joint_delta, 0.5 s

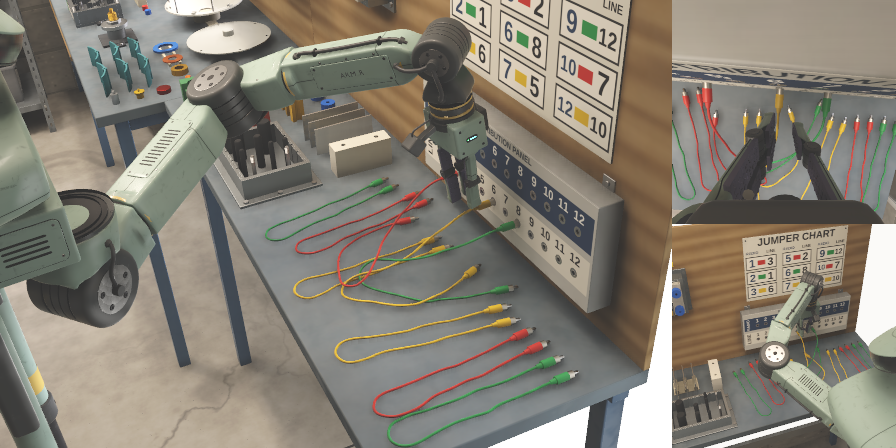R joints -36 107 76 85 -99 -99 -51, 797 -83 149, 17 -1 -99, -2 -100 0, 22. Torso joints 606. Base. Camera 177 -955 829, 34 75 -56, 88 -46 -9

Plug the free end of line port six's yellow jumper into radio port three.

R500471548574512536362500 B500500500
